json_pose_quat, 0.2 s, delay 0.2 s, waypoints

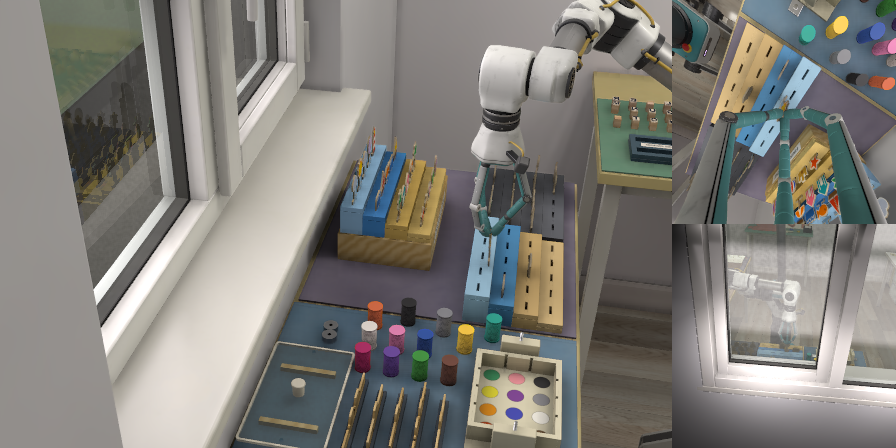R 594 115 113, -1 -1 -100, 100 10 -1, 0, tips 0 -7 199, 4 4 199, -4 3 199. Base. Camera 453 1395 937, 26 -80 -54, -95 -31 0
{"arm": {"position": [0.594, 0.115, 0.113], "rotation": [0.001, -0.671, -0.741, 0.006], "gripper": 0.000, "thumb": [0.000, -0.007, 0.199], "index": [0.004, 0.004, 0.199], "middle": [-0.004, 0.003, 0.199]}, "base": [0.000, 0.000, 0.000]}

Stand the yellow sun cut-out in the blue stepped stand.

{"arm": {"position": [0.601, 0.137, 0.099], "rotation": [0.001, -0.671, -0.741, 0.002], "gripper": 0.010, "thumb": [0.000, 0.006, 0.193], "index": [-0.012, -0.007, 0.192], "middle": [0.013, -0.008, 0.191]}, "base": [0.000, -0.001, 0.001]}
